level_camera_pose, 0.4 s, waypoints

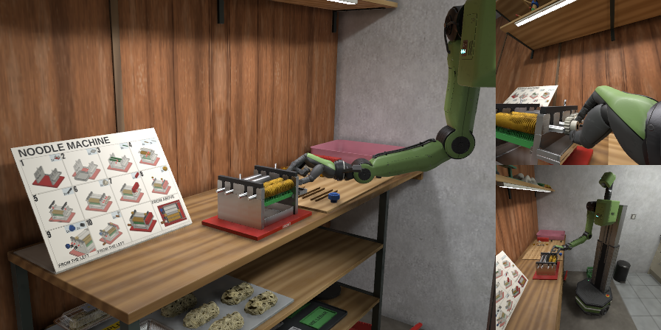R 133 362 1434, -82 51 -27, -57 -69 44, 8, tips 15 30 124, 15 62 126, 7 45 63, -10 43 56. Base. Camera 469, 0 22 98, 100 0 0
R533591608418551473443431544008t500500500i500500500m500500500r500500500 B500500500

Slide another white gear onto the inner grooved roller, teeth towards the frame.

R533591608417549474444429543000t500507498i500492498m500500499
